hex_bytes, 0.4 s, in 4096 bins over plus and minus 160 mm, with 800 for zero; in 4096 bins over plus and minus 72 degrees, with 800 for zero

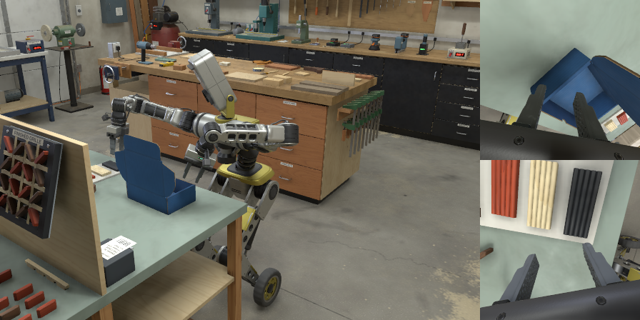R -554 732 1924, -13 99 -5, 31 9 95, 61. L -179 699 1557, -40 90 16, -92 -40 -2, 39. Base. Camera 1650, 0 37 93, 100 -1 0

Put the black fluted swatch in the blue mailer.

A429C9A1977576F9F171588E77D66B72B64D5C1A3F800800800
